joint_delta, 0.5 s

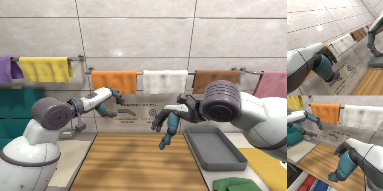R joints 93 54 -56 129 66 -72 73, 622 -60 1125, -6 46 -88, 99 14 0, 80, tips 21 8 153, 30 108 155, 6 108 155. L joints 58 26 -8 124 47 -64 1, 743 122 1176, 57 -39 -72, -59 41 -70, 36, tips 21 -30 153, 30 -86 154, 6 -86 154. Torso joints 453. Base. Head 0 22. Camera 222 0 1448, 93 0 -37, 0 -100 0

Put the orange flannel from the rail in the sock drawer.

R517489573391610561477501t500500500 L580435463510280417616501t500500500i500500500m500500500 B500500500
